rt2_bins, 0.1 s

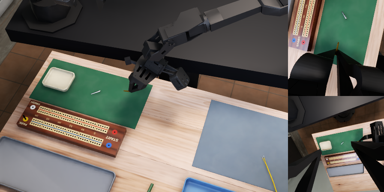R 289 -213 1116, -3 -2 -100, 4 100 -2, 66. L 376 -81 908, 25 -40 -88, -94 12 -32, 4. Camera 932 112 1754, -53 -15 -83, -24 97 -3

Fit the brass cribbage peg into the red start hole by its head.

0 128 128 128 128 128 128 0 134 128 132 139 116 112 245
